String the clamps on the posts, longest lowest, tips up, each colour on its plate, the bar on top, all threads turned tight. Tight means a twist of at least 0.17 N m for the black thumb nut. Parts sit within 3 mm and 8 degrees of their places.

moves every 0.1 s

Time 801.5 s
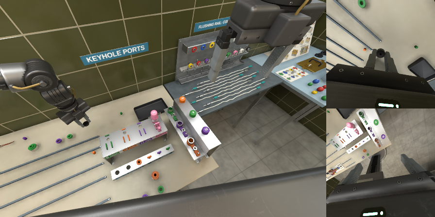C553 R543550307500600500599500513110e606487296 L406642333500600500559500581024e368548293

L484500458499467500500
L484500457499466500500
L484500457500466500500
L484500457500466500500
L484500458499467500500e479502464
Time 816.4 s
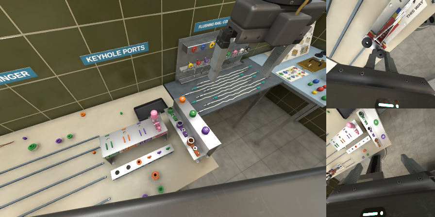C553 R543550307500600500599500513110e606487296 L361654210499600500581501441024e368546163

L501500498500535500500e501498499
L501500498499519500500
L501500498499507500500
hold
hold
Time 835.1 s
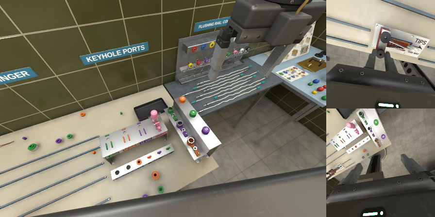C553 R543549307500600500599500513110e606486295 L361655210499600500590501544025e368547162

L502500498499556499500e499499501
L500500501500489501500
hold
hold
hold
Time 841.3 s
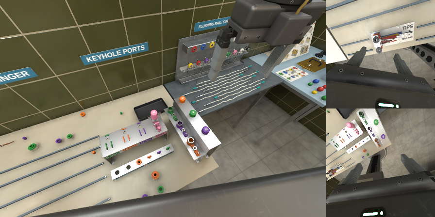C553 R543550307500600500599500513110e606486296 L362635218499600500600501496080e368533166

done
